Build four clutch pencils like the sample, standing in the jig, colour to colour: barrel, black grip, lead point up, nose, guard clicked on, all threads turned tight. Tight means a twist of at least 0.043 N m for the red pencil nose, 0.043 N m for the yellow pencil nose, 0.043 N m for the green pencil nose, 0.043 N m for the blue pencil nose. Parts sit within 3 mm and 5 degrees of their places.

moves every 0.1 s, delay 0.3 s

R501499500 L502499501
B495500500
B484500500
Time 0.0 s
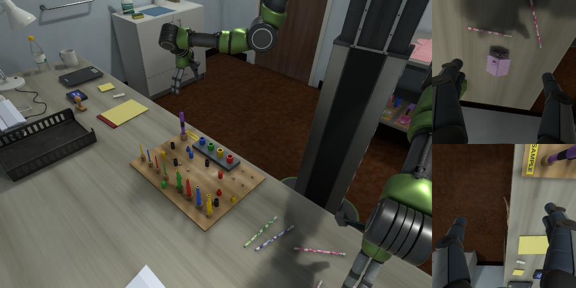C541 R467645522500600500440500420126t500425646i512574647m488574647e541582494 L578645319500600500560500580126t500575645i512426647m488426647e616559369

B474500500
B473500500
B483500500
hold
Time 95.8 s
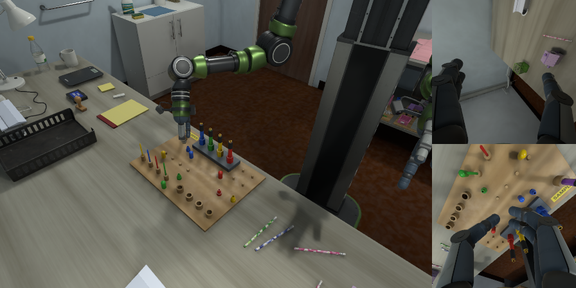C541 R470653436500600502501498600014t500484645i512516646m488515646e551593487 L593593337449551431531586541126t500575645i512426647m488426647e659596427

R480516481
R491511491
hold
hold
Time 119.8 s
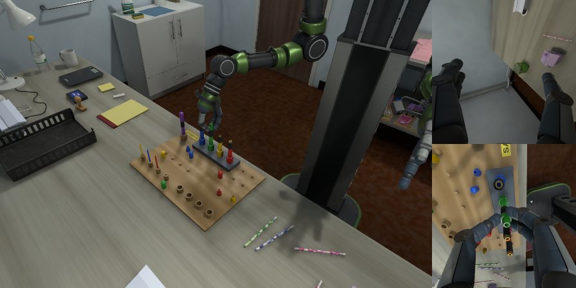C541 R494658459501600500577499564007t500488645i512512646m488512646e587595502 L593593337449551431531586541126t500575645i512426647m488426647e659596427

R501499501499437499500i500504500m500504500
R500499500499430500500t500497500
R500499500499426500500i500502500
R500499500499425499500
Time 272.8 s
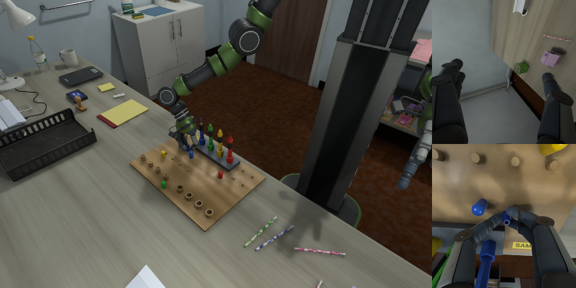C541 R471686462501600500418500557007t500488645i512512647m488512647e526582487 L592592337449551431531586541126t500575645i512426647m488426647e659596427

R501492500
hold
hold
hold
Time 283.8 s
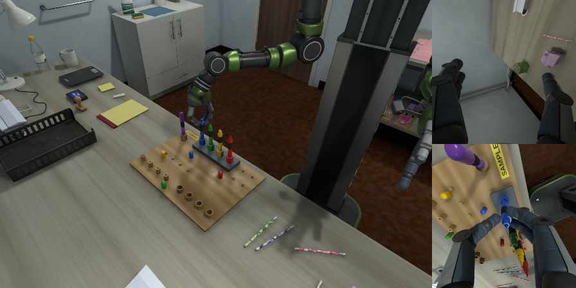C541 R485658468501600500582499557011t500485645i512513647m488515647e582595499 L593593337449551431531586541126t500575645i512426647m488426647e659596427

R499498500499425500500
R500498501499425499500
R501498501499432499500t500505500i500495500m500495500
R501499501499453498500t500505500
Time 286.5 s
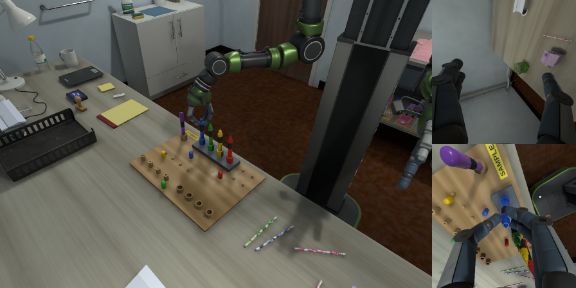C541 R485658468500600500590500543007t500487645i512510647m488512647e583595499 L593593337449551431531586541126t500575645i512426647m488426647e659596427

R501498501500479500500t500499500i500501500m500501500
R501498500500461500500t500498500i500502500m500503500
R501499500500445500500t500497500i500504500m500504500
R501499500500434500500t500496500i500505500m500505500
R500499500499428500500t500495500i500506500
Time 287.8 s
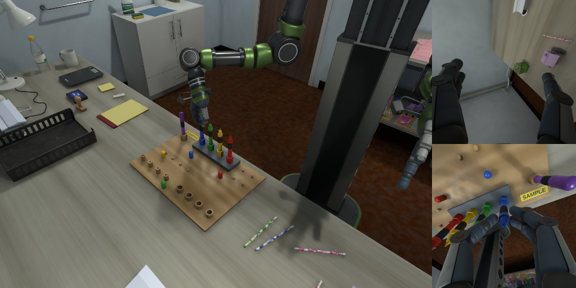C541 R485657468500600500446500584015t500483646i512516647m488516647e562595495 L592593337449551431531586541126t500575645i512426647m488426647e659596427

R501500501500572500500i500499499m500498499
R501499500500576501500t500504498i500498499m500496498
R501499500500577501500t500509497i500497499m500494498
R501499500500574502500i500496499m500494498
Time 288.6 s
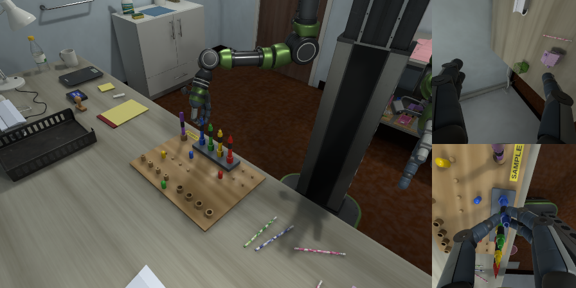C541 R485657468502600501552498585007t500487645i512511647m488512647e578596497 L593593337449551431531586541126t500575645i512426647m488426647e659596427

R500499500500489501500t500498500i500502500m500502500
R501499500500464500500t500497500i500504500m500503500
R501500501500446500500t500496500i500505500m500504500
R501499501499435500500t500496500i500506500m500505500
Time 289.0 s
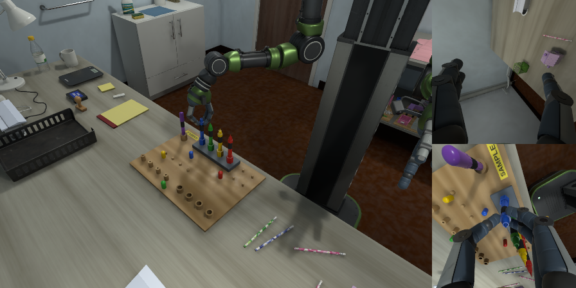C541 R485657468500600500589500546009t500486645i512512647m488513647e583595499 L593593337449551431531586541126t500575645i512426647m488426647e659596427

R500499500499429500500i500504500m500503500
R499498500499426499500
R499498500499425499500
R500498501499425499500
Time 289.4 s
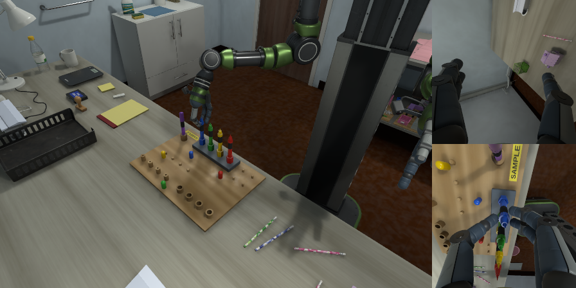C541 R485658468500600501546499589018t500482645i512517647m488517647e579596498 L593593337449551431531586541126t500575645i512426647m488426647e659596427

R501498501499435499500t500505500i500495500m500494499
R502499500499458499500
R502499500500491499500i500495500m500494500
R501500501501528499500t500505500i500495500m500495500
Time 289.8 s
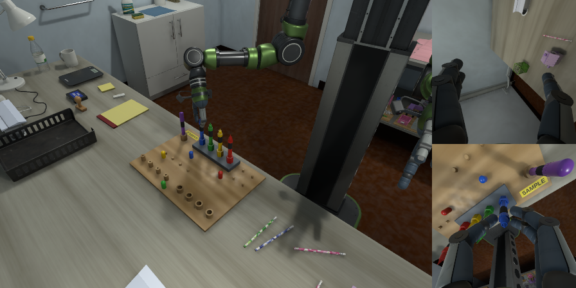C541 R485657468499600500461499592020t500481645i512518647m488518647e565595496 L593593337449551431531586541126t500575645i512426647m488426647e659596427

R501500501501556500500t500499500i500495500m500501500
R501500501500571500500t500499500i500495500
R501500500500576501500t500502499i500499499m500497499
R501499500500577501500t500507498i500499499m500494499
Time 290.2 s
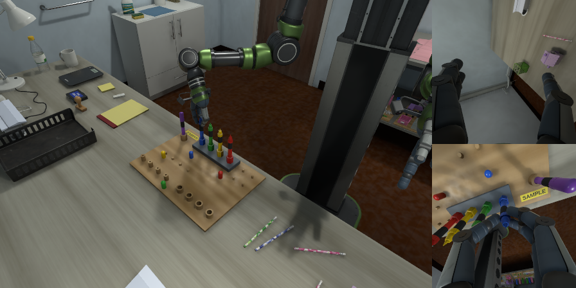C541 R485657468500600501456499590009t500486646i512512647m488513647e561595495 L593593337449551431531586541126t500575645i512426647m488426647e659596427

R501499500500574502500t500510497i500497498m500492498
R500499500500568502500t500508497i500496498
R500499500500562503500t500506498
R499499500500544503500t500502499i500499500m500497499
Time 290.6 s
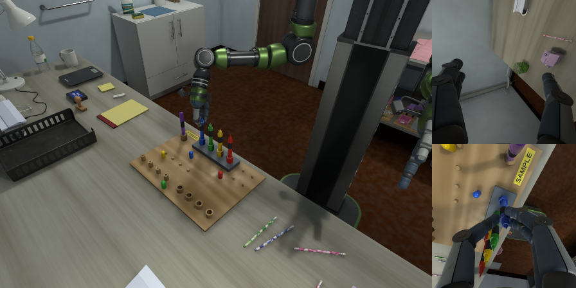C541 R485658468502600501541498591008t500486645i512510646m488513647e574596497 L593592337449551431531586541126t500575645i512426647m488426647e659596427

R500498500500522502500t500499500i500501500m500501500
R500499500500491501500t500498500i500503500m500502500
R501499500500466500500t500497500i500504500m500503500
R501500500500447500500t500496500i500505500m500504500
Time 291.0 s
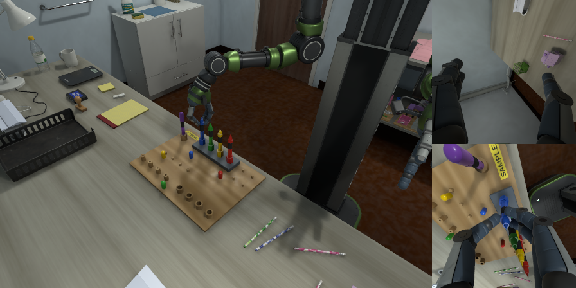C541 R485657468500600500588500547008t500486645i512510646m488514647e583595499 L593593337449551431531586541126t500575645i512426647m488426647e659596427

R501499500499436499500t500496500i500505501m500504500
R500499500499429499500t500498500i500504501
R499498501498426499500i500503500m500501499
R500498501498425500500i500502500
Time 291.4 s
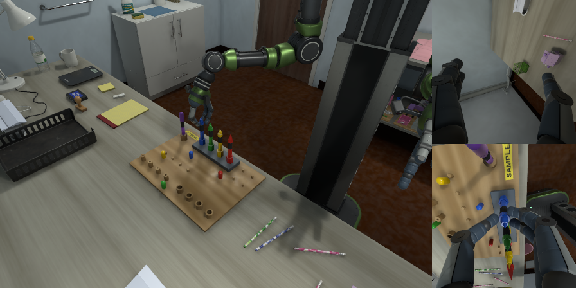C541 R485658468500600501564499576016t500482646i512514646m488517647e581595498 L593593337449551431531586541126t500575645i512426647m488426647e659596427

R500498501499425499500m500499499
R501498500499434499500t500505500i500496500m500495500
R501498500500455499500
R502499500500487499500t500505500i500495500m500495500
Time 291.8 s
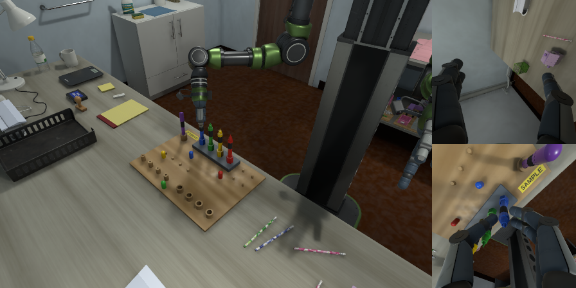C541 R485658468500600500484499599020t500481646i512517646m488519647e569596496 L593593337449551431531586541126t500575645i512426647m488426647e659596427

R501500501500525499500t500505500i500495500m500495500
R501500501500554500500t500501500i500495500m500499500
R501500501500570500500i500495500
R502500501500575501500t500500499i500495500
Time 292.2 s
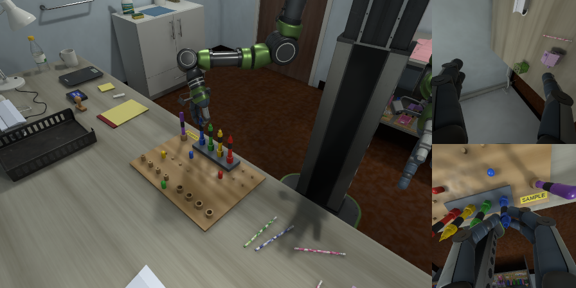C541 R485657468500600500443500582011t500485646i512513646m488515647e559595495 L592593337449551431531586541126t500575645i512426647m488426647e659596427

R501500500500576501500i500495500
R501500500500575501500t500503499i500499500m500497499
R500500500500569502500t500506498i500498498m500495498
R500499500500563502500t500509497i500497498m500493498
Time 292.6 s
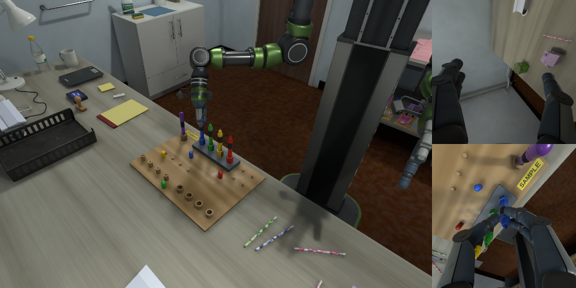C541 R485658468501600501517499599009t500485646i512508647m488515647e570596496 L593592337449551431531586541126t500575645i512426647m488426647e659596427

R499499499500546503500i500496498
R499499499500527502500
R500499500t500504499i500498499m500494498
hold
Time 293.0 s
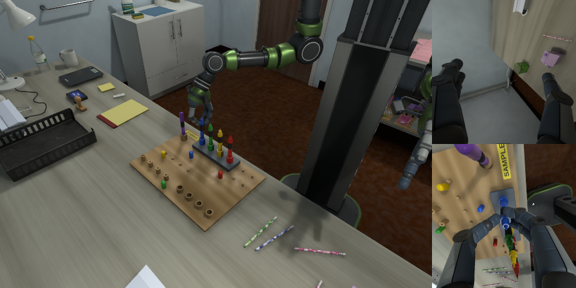C541 R485658468501600500583499556006t500487645i512507646m488514647e581595498 L593593337449551431531586541126t500575645i512426647m488426647e659596427

hold
hold
R501499500500499501500m500495498
R501499500500495501500t500502499i500499500m500498499
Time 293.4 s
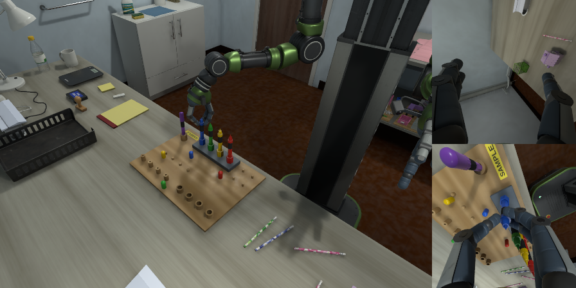C541 R485658468500600500590500543007t500487646i512507646m488514647e583595499 L593593337449551431531586541126t500575645i512426647m488426647e659596427

R501499500500479500500t500499500i500501500m500501500
R501499500500462500500t500498500i500502500m500502500
R501499500500446499500t500497500i500503500m500503500
R501499500500436500500t500496500i500504500m500504500
R500499500499429500500t500495500i500508500
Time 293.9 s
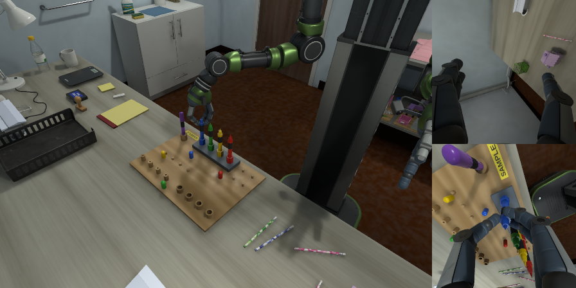C541 R485658468500600500587500549008t500486646i512507646m488515647e583595499 L593592337449551431531586541126t500575645i512426647m488426647e659596427

R500499501499426500500t500497500m500501500
R500498501499425499500t500499500i500506501
R500498501499425499500
R501498500499435499500t500506500i500496501m500494500
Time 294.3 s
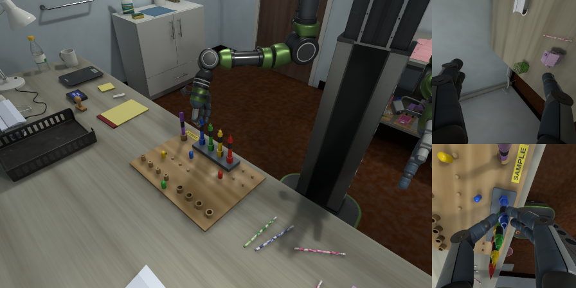C541 R485658468500600501536499593016t500482646i512512646m488518647e576596497 L593593337449551431531586541126t500575645i512426647m488426647e659596427

R501499500500458499500i500495500
R501499500500491499500t500506500i500494500m500494500
R501500501501528500500t500506499i500494499m500494499
R501500501500556500500t500501499i500494499m500499499
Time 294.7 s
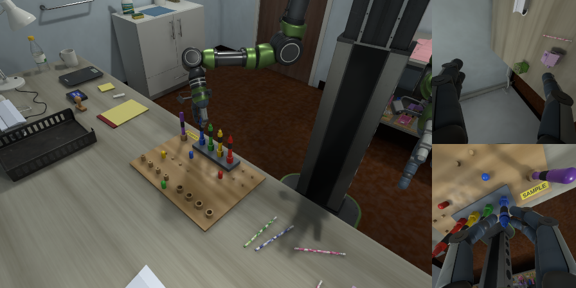C541 R485657468499600500453500588018t500481646i512517647m488517647e562595495 L593593337449551431531586541126t500575645i512426647m488426647e659596427

R502500501500571500500t500502499i500499499m500497499
R501500501500576501500t500505498i500498499m500495498
R501500500500577501500t500509497i500496499m500493498
R500500500500574502500t500509497i500495498
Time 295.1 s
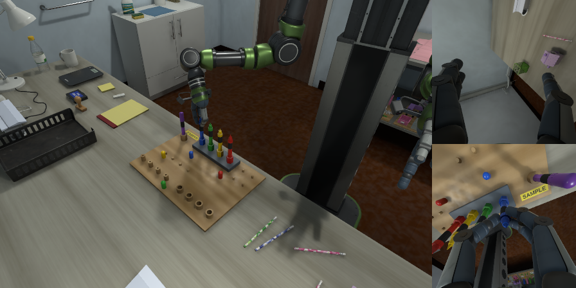C541 R485658468500600501465499594009t500486646i512511647m488513647e564595495 L593593337449551431531586541126t500575645i512426647m488426647e659596427

R500499500499568502500
R500499500499562502500t500506498i500496498m500495498
R500499500499544502500t500502499i500498499m500498499
R500499500500522502500t500499500i500501500m500501500
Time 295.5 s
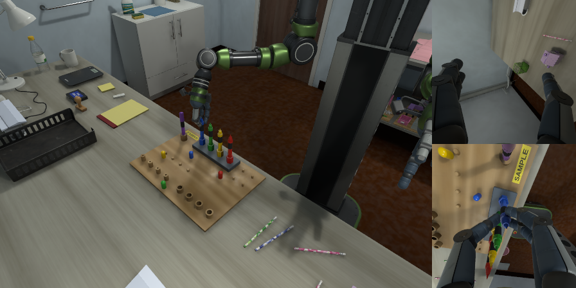C541 R485658468501600501550499586007t500487645i512510647m488512647e578596497 L593593337449551431531586541126t500575645i512426647m488426647e659596427

R500499500500491501500t500498500i500502500m500502500
R501499500501466500500t500497500i500503500m500503500
R501499500500447500500t500496500i500504500m500504500
R501499500500436500500t500495500i500507500m500505500
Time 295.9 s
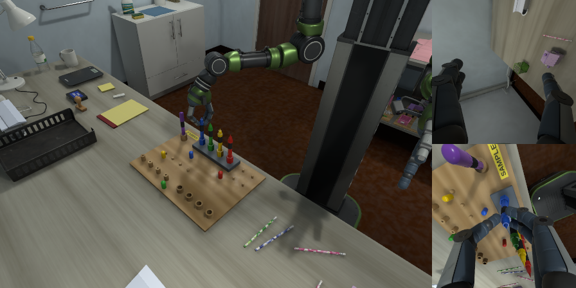C541 R485658468500600499589500546008t500486646i512511646m488513647e583595499 L593593337449551431531586541126t500575645i512426647m488426647e659596427

R500499500499429500500t500497500i500505500m500503500
R499498501499426500500i500503500
R499498501499425499500
R500498501499425499500
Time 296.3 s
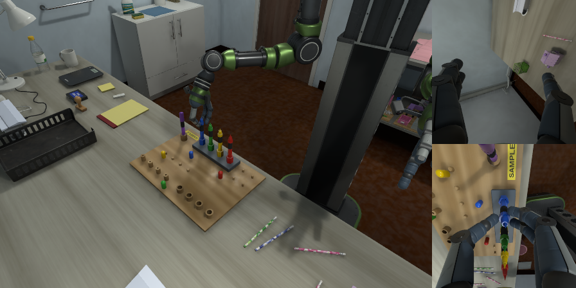C541 R485658468500600501556499583017t500482646i512515647m488517647e579596498 L593593337449551431531586541126t500575645i512426647m488426647e659596427

R501499500499434499500t500505500i500495500m500494500
R501499500500455499500
R501499500500487499500t500505500i500495500m500494499
R501499501501525499500t500505500i500495500m500493499
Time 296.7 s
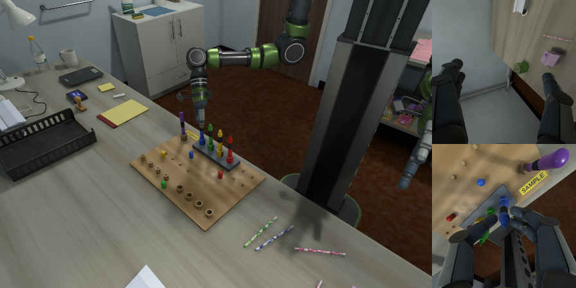C541 R485658468499600501473499596020t500481646i512518647m488518647e566595496 L593593337449551431531586541126t500575645i512426647m488426647e659596427

R501499501500554500500t500501500i500495500m500498499
R502500501500570500500i500495500
R502500501500575501500t500503499i500499500m500498499
R501500500500577501500t500508498i500499499m500495499
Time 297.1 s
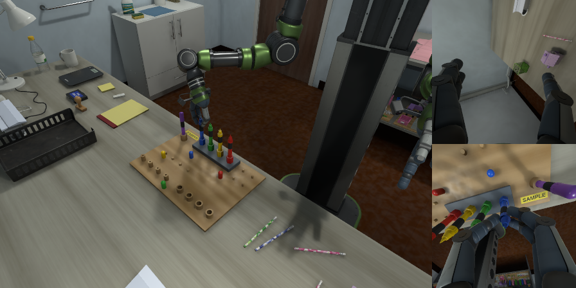C541 R485658468500600500447500585010t500486646i512513647m488513647e561595495 L592593337449551431531586541126t500575645i512426647m488426647e659596427

R500500500500575502500t500510496i500497498m500493498
R500500500499569502500i500496498
R500499500499563502500t500507497i500495498
R500499500499546502500t500503499i500498499m500497499
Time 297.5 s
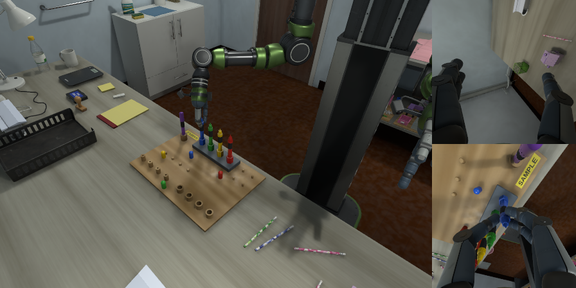C541 R485658468501600501528499596008t500486646i512511647m488512647e574596497 L593592337449551431531586541126t500575645i512426647m488426647e659596427

R500498500500524502500t500499501i500501500m500501500
R500499500500494501500t500498500i500502500m500502500
R501499500501468500500t500497500i500503500m500503500
R501500501500449500500t500496500i500504500m500504500
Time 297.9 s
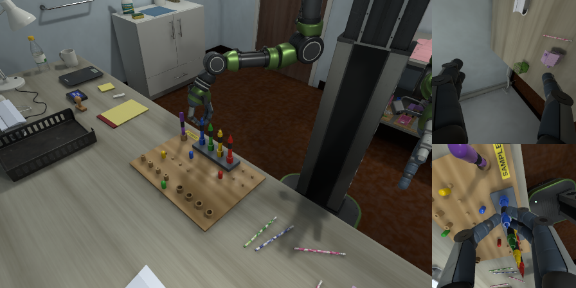C541 R485658468501600500586500551007t500488645i512511647m488512647e583595499 L593593337449551431531586541126t500575645i512426647m488426647e659596427

R501499501500437500500t500495500i500506500m500505500
R500499500499430500500i500504500m500503500
R499498500499426500500
R499498500499425499500
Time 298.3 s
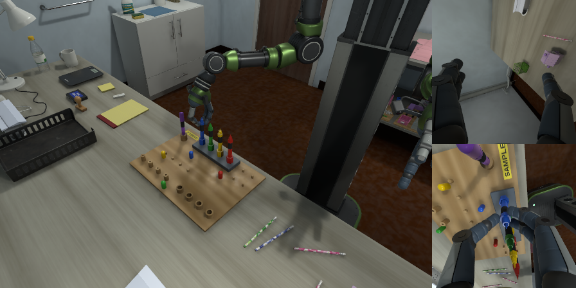C541 R485658468500600501572499569013t500484646i512514647m488515647e581595498 L593593337449551431531586541126t500575645i512426647m488426647e659596427

R500498500499425499500
R501498501499432499500t500506500i500495500m500494500
R501499501499453499500
R501499501500483499500t500506500i500495500m500494500
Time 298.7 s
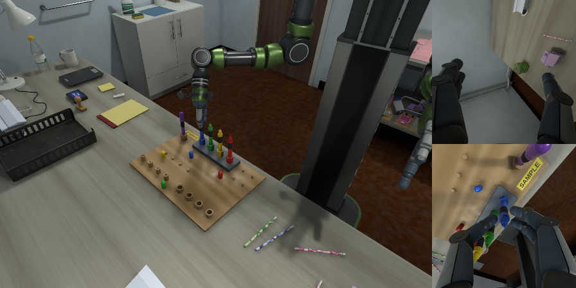C541 R485658468499600501497499600020t500481646i512518647m488518647e570596496 L593592337449551431531586541126t500575645i512426647m488426647e659596427

R501500500501521499500t500506500i500494500m500494500
R501500500501551500500t500501500i500495500m500499500
R501500500500569500500i500494500m500499499
R502500501499575501500t500505498i500498499m500495498
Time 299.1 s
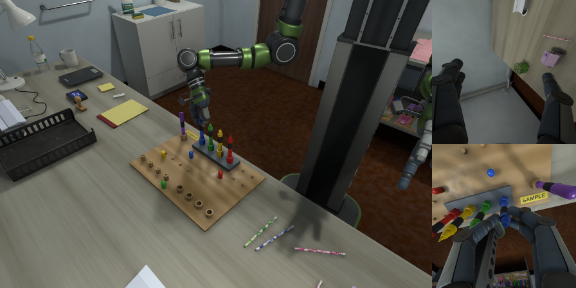C541 R485658468500600500440500580011t500486646i512514647m488514647e559595495 L592593337449551431531586541126t500575645i512426647m488426647e659596427

R501500501499577501500t500509496i500498498m500492497
R501500500500575502500t500511496i500497498m500492497
R500499500500570502500i500495498
R500499500500564502500t500508497
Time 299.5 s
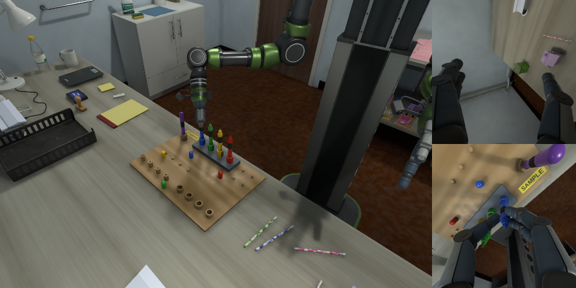C541 R485658468500600501492499600009t500486646i512510647m488513647e570596496 L593592337449551431531586541126t500575645i512426647m488426647e659596427

R499499500499549502500m500492497
R499499499499528502500
hold
R501499500500503501500
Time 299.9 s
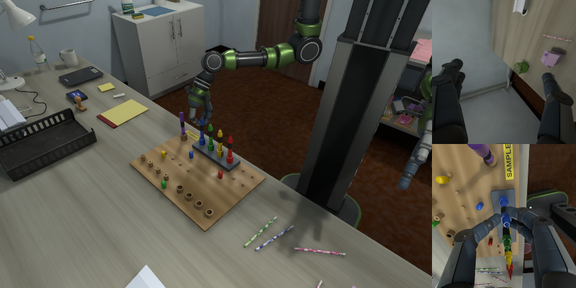C541 R485658468501600500576499564006t500488645i512511647m488512647e581595498 L593593337449551431531586541126t500575645i512426647m488426647e659596427

hold
hold
hold
R501499501501499500500t500503499i500497499m500496499
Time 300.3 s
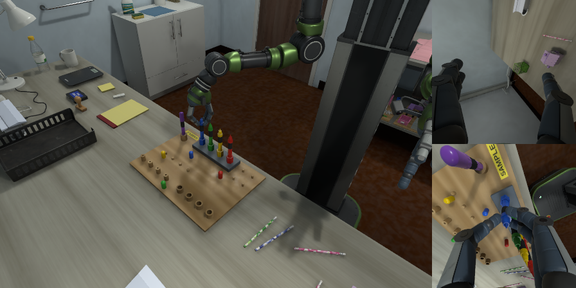C541 R484658468500600499590501544006t500488645i512511647m488512647e583595499 L593593337449551431531586541126t500575645i512426647m488426647e659596427

R501499501501495500500t500499500i500501500m500501500
R501499501501479499500t500498500i500502500m500502500
R501499501500461499500t500498500i500503500m500503500
R501499500500444499500t500497500i500504500m500504500
R501499500499434499500t500495500i500505500m500505500
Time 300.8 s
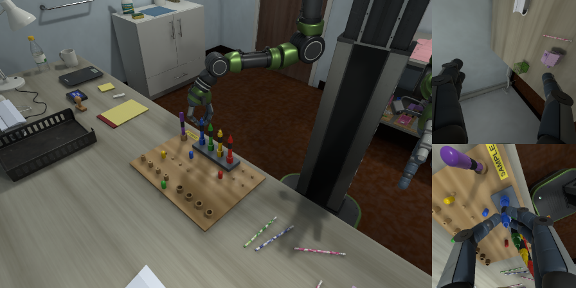C541 R485658468499600500589500545008t500487646i512511647m488513647e583595499 L593592337449551431531586541126t500575645i512426647m488426647e659596427

R500499500499428500500
R500499500499426500500m500502500
R500499500499425499500m500500499
R500499501499425498500
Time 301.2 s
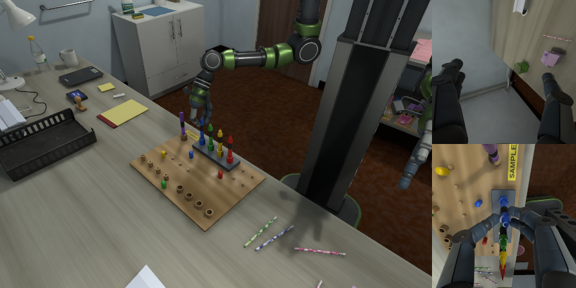C541 R485658468501600501553498585015t500483646i512515647m488517647e579596498 L593593337449551431531586541126t500575645i512426647m488426647e659596427

R501498501499437498500t500506500i500494500m500494500
R501498501499460499500m500495500
R501499500500495499500t500506500m500495500
R501500501501532500500t500506500i500494500m500494500
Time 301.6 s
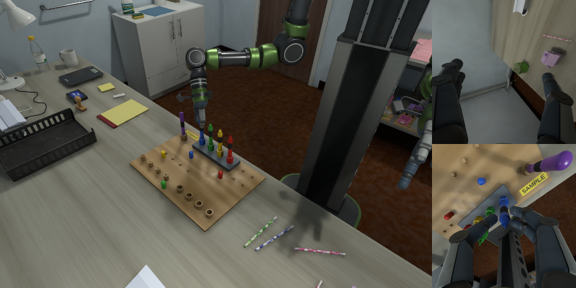C541 R485658468499600501469499595020t500481646i512518647m488518647e565595496 L593593337449551431531586541126t500575645i512426647m488426647e659596427

R501500501501558500500t500501500i500494500m500499500
R502500501500572501500t500502499i500499499m500498499
R501500500500576501500t500505497i500498498m500496498
R501500500500577501500t500509496i500496497m500493497
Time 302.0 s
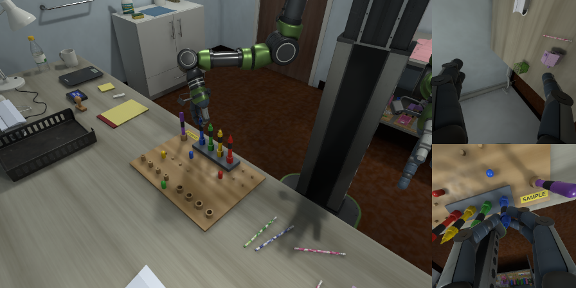C541 R485658468500600501450500586009t500487646i512512647m488514647e561595495 L592593337449551431531586541126t500575645i512426647m488426647e659596427

R500500500500573502500t500509497i500495498
R500499500500568502500
R500499500500560503500t500506498i500496499m500495498
R500499500500541503500t500502499i500498499m500498499
